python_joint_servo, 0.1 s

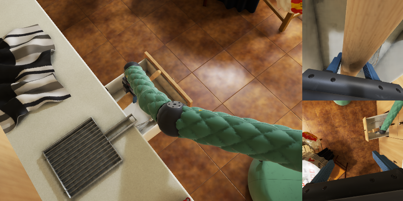R joints 134 4 -124 50 141 -99 37, 894 28 1023, 0 0 -100, 0 100 0, 110. L joints 76 34 -120 51 91 -63 112, 907 509 132, -10 26 -96, -100 0 10, 55. Torso joints 591. Camera 295 730 1485, 36 -20 -91, -61 -79 -6
right.servo_j([2.346, 0.071, -2.168, 0.879, 2.458, -1.731, 0.640])
right.gripper.move(0.110)
left.servo_j([1.326, 0.600, -2.096, 0.895, 1.588, -1.099, 1.956])
left.gripper.move(0.055)
torso.move(0.591)

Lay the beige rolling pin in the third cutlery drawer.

left.servo_j([1.294, 0.572, -2.119, 0.833, 1.565, -1.079, 1.952])
left.gripper.move(0.045)
